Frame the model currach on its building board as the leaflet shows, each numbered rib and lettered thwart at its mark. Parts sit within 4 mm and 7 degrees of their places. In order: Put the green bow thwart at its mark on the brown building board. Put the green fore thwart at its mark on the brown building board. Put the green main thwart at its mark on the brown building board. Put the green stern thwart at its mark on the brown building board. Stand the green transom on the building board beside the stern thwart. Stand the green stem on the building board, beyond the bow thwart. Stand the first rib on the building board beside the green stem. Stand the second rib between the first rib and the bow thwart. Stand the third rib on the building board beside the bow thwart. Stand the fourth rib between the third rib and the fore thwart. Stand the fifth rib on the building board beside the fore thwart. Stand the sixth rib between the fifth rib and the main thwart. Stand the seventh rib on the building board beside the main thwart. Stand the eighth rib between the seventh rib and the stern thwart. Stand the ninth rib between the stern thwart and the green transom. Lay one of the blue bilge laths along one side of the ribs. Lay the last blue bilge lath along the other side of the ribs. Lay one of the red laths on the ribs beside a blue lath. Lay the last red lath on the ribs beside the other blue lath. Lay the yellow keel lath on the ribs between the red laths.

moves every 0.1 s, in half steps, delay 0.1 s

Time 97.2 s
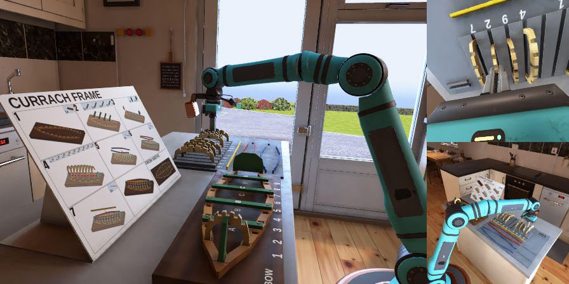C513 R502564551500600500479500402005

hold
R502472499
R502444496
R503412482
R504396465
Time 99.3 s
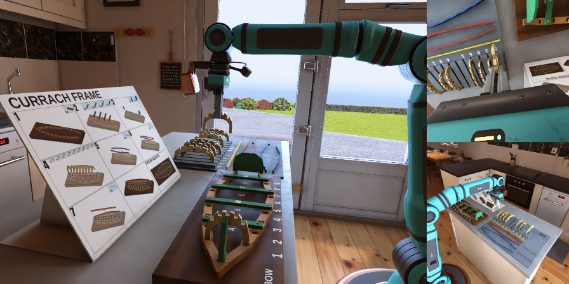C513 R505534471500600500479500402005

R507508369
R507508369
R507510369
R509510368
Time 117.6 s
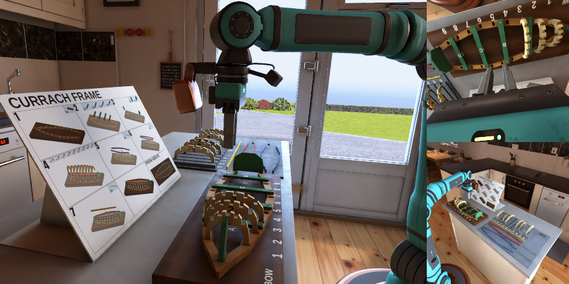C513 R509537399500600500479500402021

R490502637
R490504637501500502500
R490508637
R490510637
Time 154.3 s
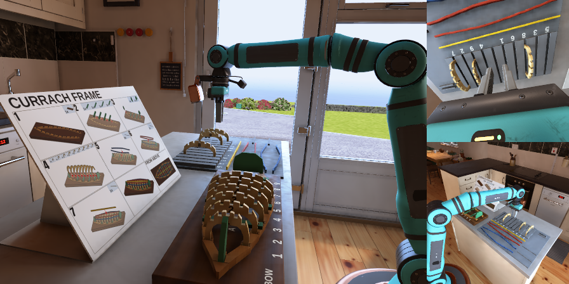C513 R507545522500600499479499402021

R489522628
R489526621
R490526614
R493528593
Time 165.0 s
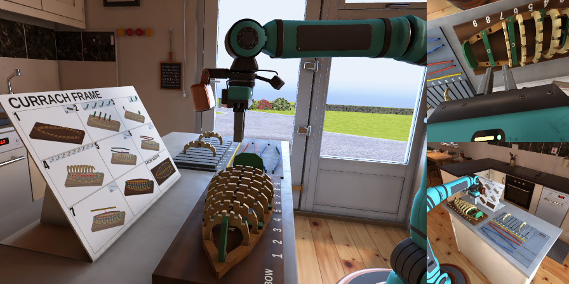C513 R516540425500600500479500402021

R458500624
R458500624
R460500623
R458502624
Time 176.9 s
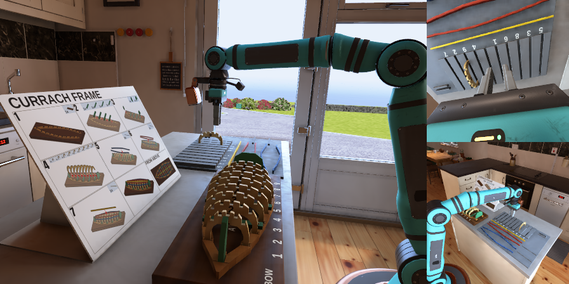C513 R505547516500600499479499402021

R480526613
R483528592
R488528568
R493524539
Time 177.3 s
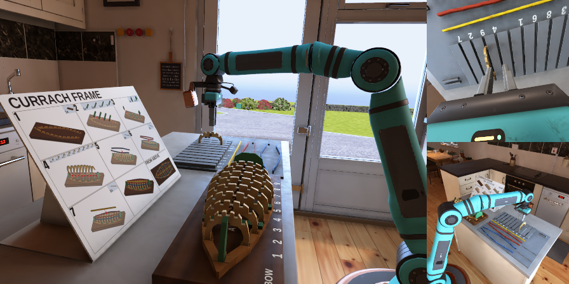C513 R501552537500600499479499402021

R498516520
hold
hold
hold
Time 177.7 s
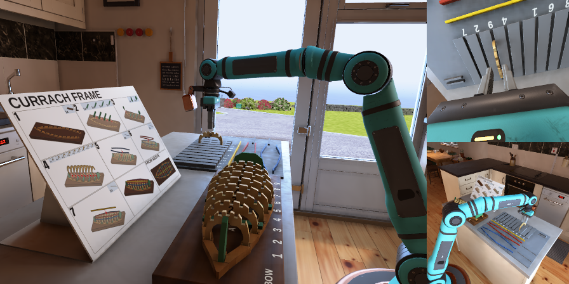C513 R500556542500600500479500402021

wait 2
R501498495
R501496495
R501496495
hold
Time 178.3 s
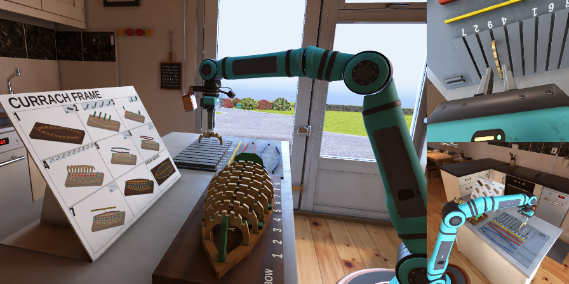C513 R500556542500600500479500402021

hold
R501512497
R501528497
R501538497
R503536498
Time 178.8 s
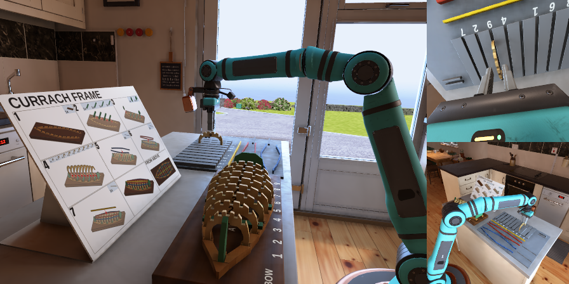C513 R500558542500600500479500402021

R503524498
R503514498
hold
hold
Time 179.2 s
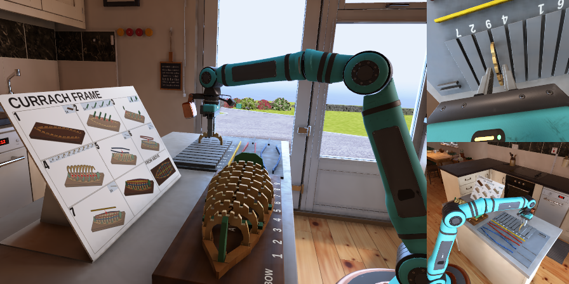C513 R500564542500600500479500402021

hold
R501496497500500500479
hold
hold
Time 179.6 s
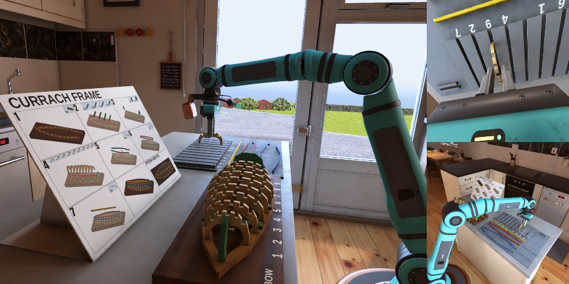C513 R500564542500600500479500402007

hold
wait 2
R502472499
R501446495
R506420475
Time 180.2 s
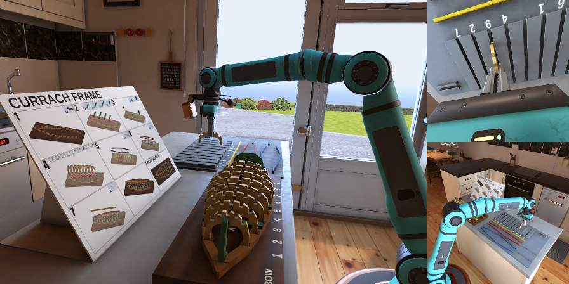C513 R500563542500600500479500402005

R512412451
R521416422
R526432400
R528448385
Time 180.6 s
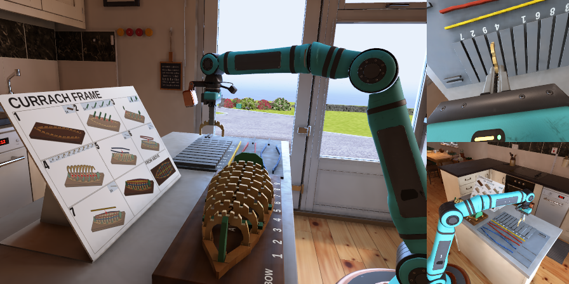C513 R501549535500600500479500402005

R530460376
R531468374
R531472374
R531476374
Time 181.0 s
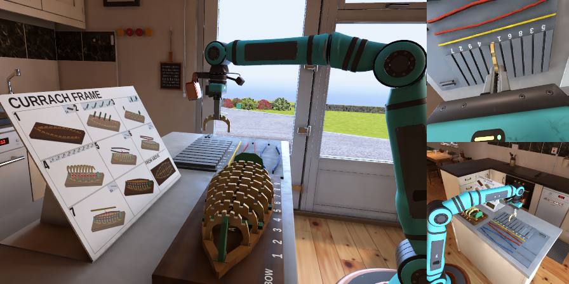C513 R506541514500600500479500402005

R531480374
R531482374
R531484374
R532484371
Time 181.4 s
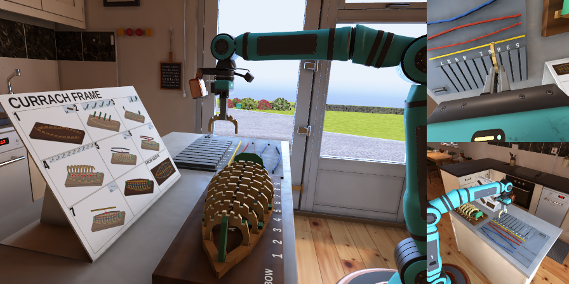C513 R511538492500600500479500402005

R532486371
R530486372
R531488374
R531490374
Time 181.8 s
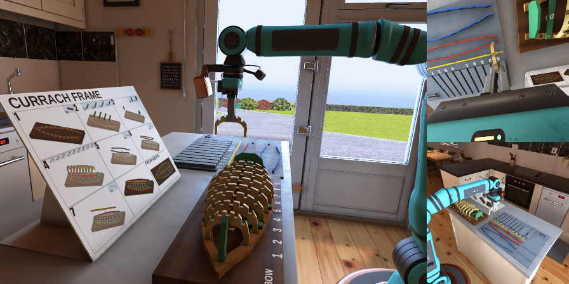C513 R516536470500600500479500402005

R531498374
R530512376
R529532382
R524556401
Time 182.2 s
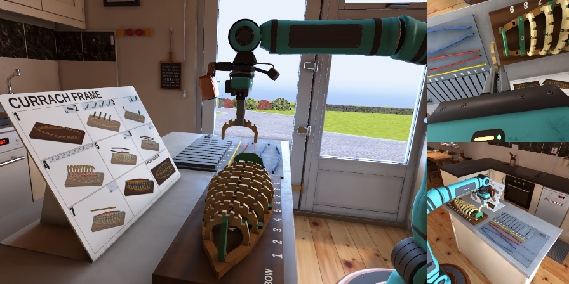C513 R521536448500600500479501402005

R520572425
R511574453
R506562475
R505542490
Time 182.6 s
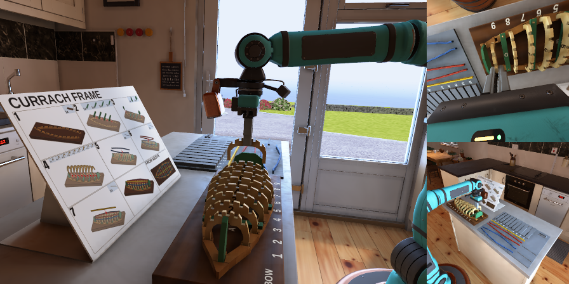C513 R524547433500600500479500402005

R503528498
hold
hold
hold
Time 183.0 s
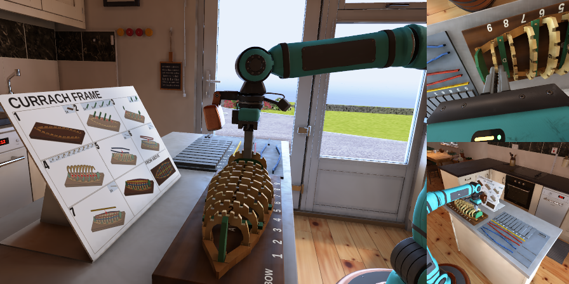C513 R524554432500600500479500402005

R502498499
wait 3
R502498503
hold
hold
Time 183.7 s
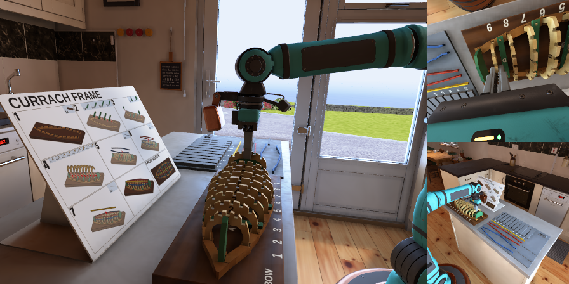C513 R524554432500600500479500402005

R503498501
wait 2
R503502501
R503504501
R501508502
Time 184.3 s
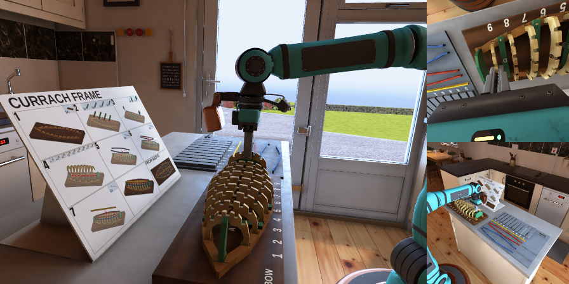C513 R524554432500600500479500402005

R501510502
R503512501
R502512499
R502514499
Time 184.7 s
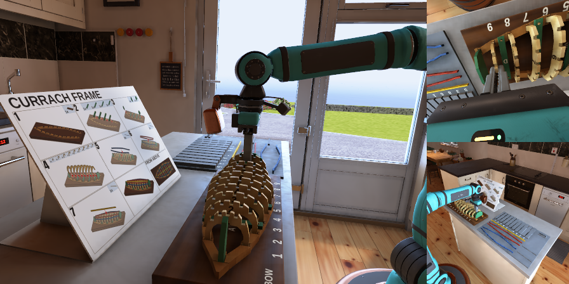C513 R524556432500600500479500402005

R500514500
hold
hold
hold
R503500501500500500510
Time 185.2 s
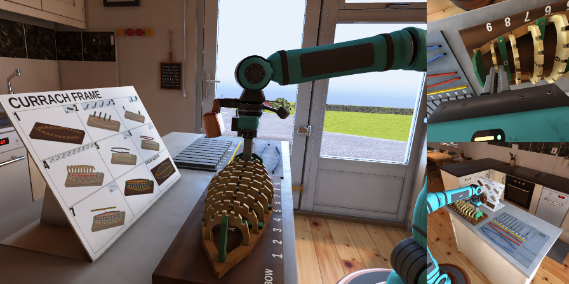C513 R524558432500600500479500402005

R503498501500500500507
hold
hold
hold
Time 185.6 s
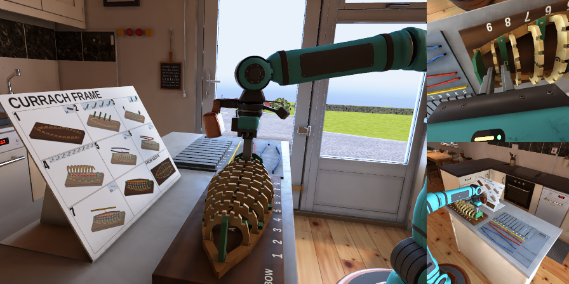C513 R524558432500600500479500402015

hold
hold
hold
hold
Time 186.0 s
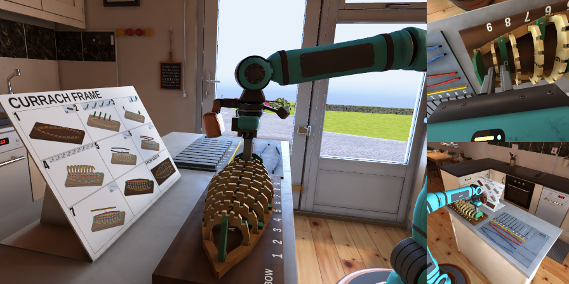C513 R524558432500600500479500402012

R502494499
R502472499
R501448502
R503422505501502502500
R505414511500506500503
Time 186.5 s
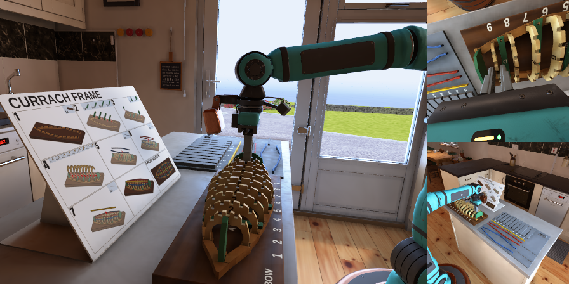C513 R524555432500600500479500402012

R511424530500516500500
R517448551500528500500
R523476568500538500500
R524494579500542500500
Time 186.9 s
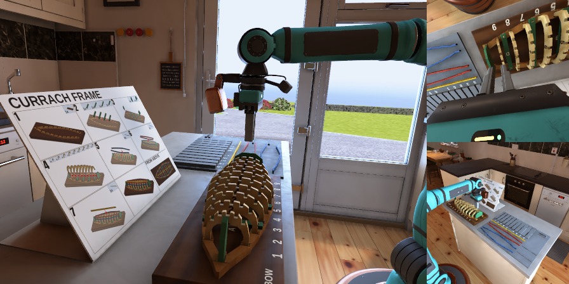C513 R526542437500600500471500404015

R524510582502544499500
R524516582502544499500
R525522580502542499500
R527524579500542500500
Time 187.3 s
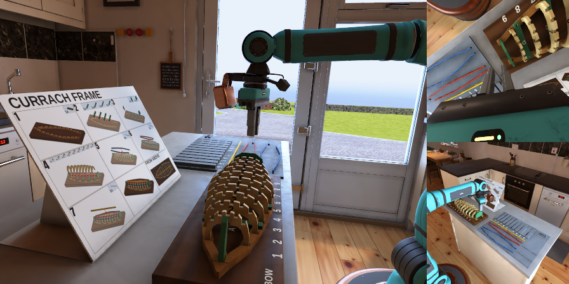C513 R530542450500600500446500416015

R525524580500542500500
R525524580503544501500
R525524580503544501500
R525524580502544499500
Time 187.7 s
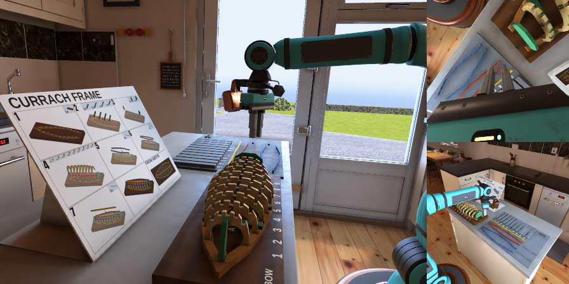C513 R534547465500600499426499432015

R525524580502542499500
R525526580502542499500
R524526579502542499500
R524526579502544499500
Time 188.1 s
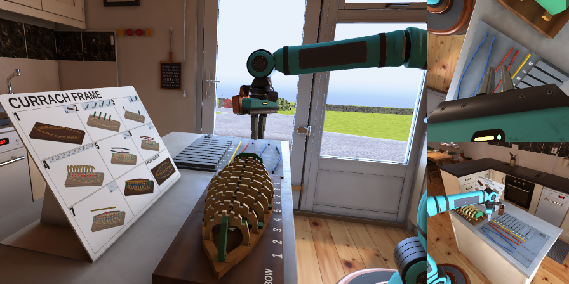C513 R538552479500600499411500454015

R524528579503544501500
R524528579503542501500
R526530578500542500500
R523534577500542500500
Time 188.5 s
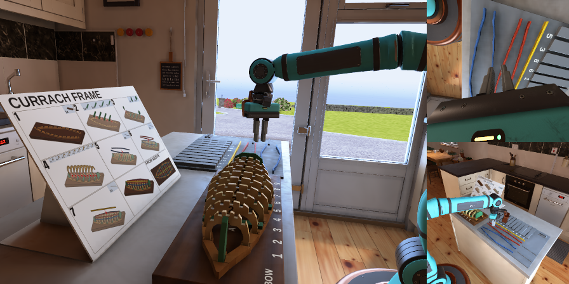C513 R542557493500600500402500479015

R523536573502540499500
R522538566502536499500
R517536555502530499500
R513534541502522499500
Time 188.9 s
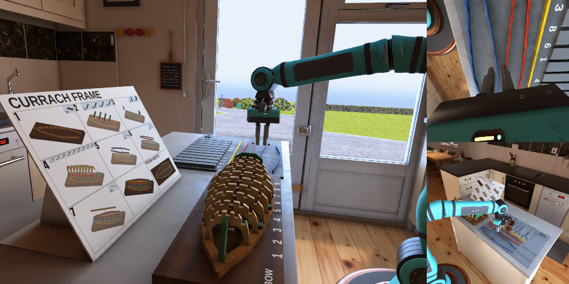C513 R546563506500600499400500504015

R509526523
R505516509501506502500
R504506502
hold
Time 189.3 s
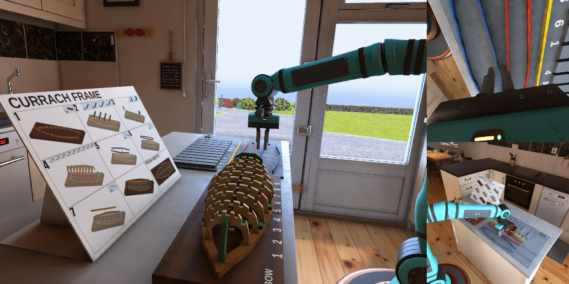C513 R548569512500600500401500514015

R502498499
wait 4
R501498497
hold
hold
hold
R501514497
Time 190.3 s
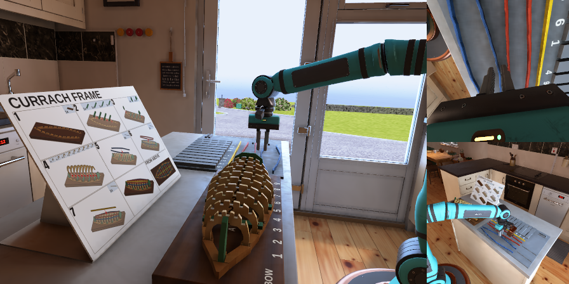C513 R548569512500600500401500514015

R501528497
R502532499
R502522499
hold
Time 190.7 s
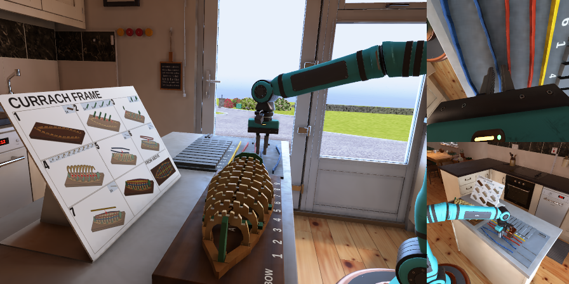C513 R548574512500600500401500514015

hold
hold
R502498499502500499485
hold
hold
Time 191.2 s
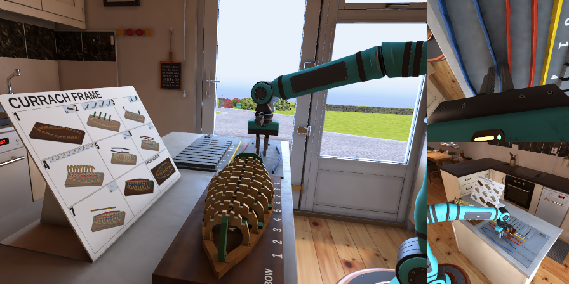C513 R548575512500600500401500514009

hold
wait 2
R501472497
R500444493
R496412481
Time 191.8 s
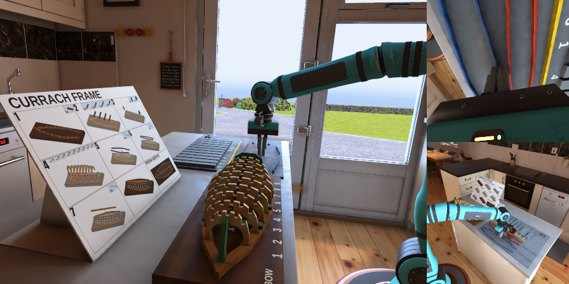C513 R548574512500600500401500514004

R491398466
R482396443
R473406421
R464424402
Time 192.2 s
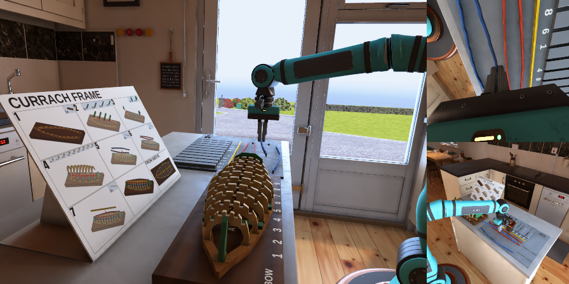C513 R546558507500600501401500515004

R461442390
R458458385
R457468379
R456478377
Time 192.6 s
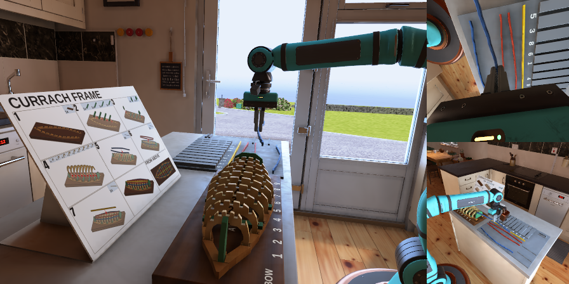C513 R539547489500600501401500515004

R455486375
R455494375
R455498375
R455502375
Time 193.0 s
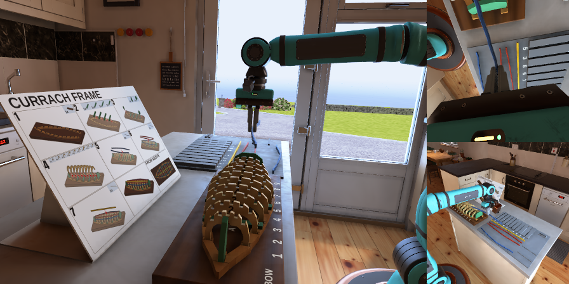C513 R531544468500600501401500515004

R455504375
R455506375
R456508377
R456510377
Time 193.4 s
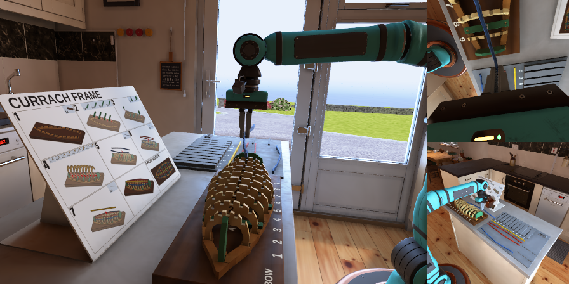C513 R523544446500600501401500515004

R456512377
R455512375
R454516378
R457518383
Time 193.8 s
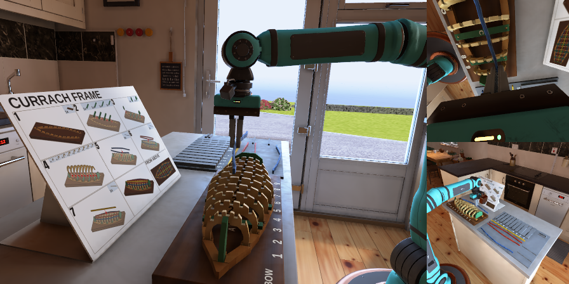C513 R514546425500600501401500515004

R460522391
R469526411
R476528433
R486524462
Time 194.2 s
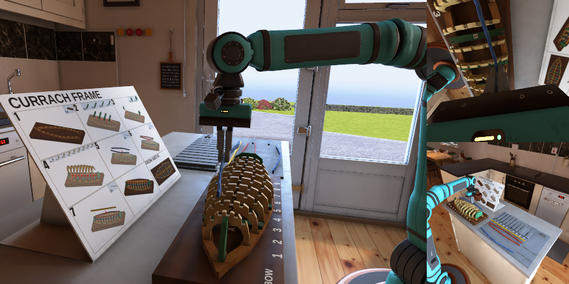C513 R507550405500600501401500515004

R493516481
R500508496
hold
R503498501
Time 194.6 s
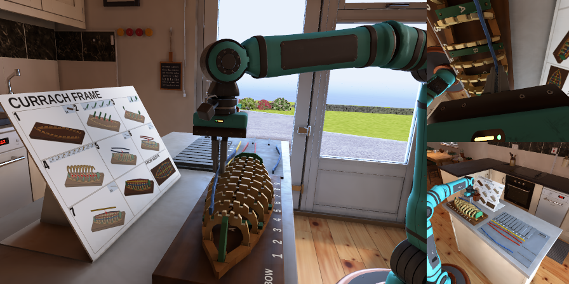C513 R505553400500600500401500515004

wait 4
R502498503
R503498505
hold
hold
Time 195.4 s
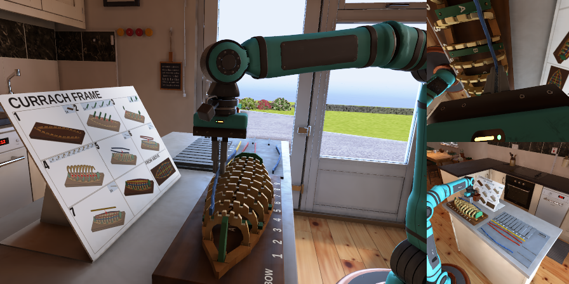C513 R505554400500600500401500514004

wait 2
R501500502
R501502502
R503506501
R503508501
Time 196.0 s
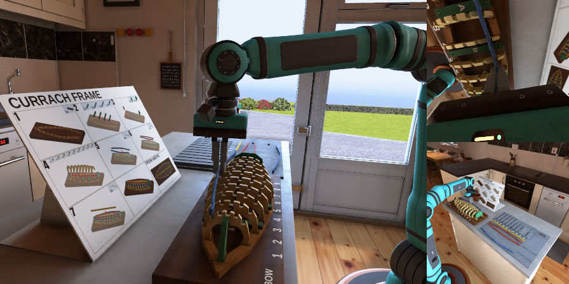C513 R505554401500600500401500514004

R503510501
R503512501
R503512501
R504510502
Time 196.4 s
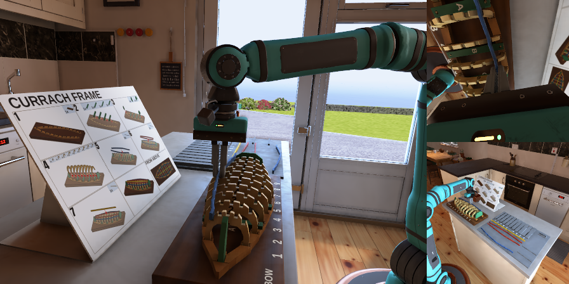C513 R505556400500600500401500514004

R502506503
hold
R501500502
hold
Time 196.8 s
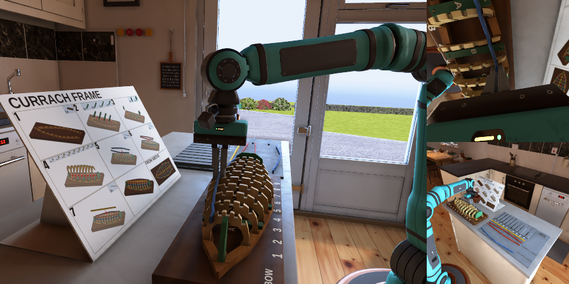C513 R505558401500600500401500514004

hold
hold
R501500502500500500510
R503498501500500500508
